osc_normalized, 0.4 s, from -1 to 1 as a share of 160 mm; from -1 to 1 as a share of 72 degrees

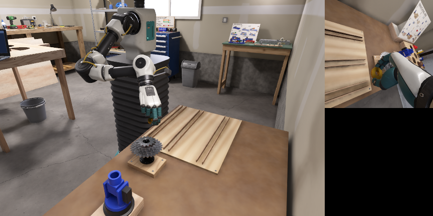R 410 -481 910, -8 -1 -100, 79 -61 -6, 34, tips 15 22 124, 24 70 126, 7 71 125, -10 43 56, -22 42 51. Base. Camera 801 -1041 1300, -47 76 -44, 85 52 0

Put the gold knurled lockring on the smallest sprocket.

[0.105, -0.122, 0.084, 0.022, 0.008, 0.214, 0.59, 0.000, 0.000, 0.000, 0.000, 0.000, 0.000, 0.000, 0.000, 0.000, 0.000, 0.000, 0.000, 0.000, 0.000, 0.000, 0.000, 0.000, 0.000]
